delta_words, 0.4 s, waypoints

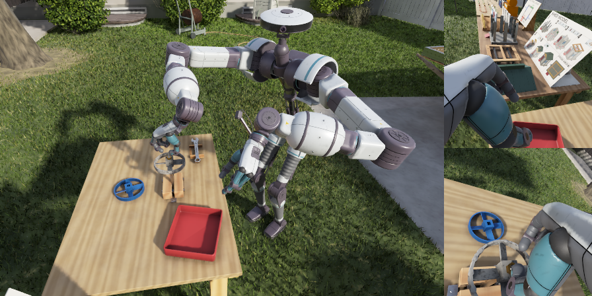R -236 700 914, 0 100 0, -94 0 35, 13, tips 24 34 133, 26 82 135, 8 54 92. L 14 618 649, -64 77 -8, -13 -1 99, 34, tips 21 -20 153, 22 -95 154, 8 -54 93. Base. Camera 1786, 0 59 81, 100 -1 0

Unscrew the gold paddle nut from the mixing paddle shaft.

R right 7 down 11 away 1 tipaway 0t500500500i500500499 L right 0 tipaway 0t500500500i500499500m500500500 B500500500
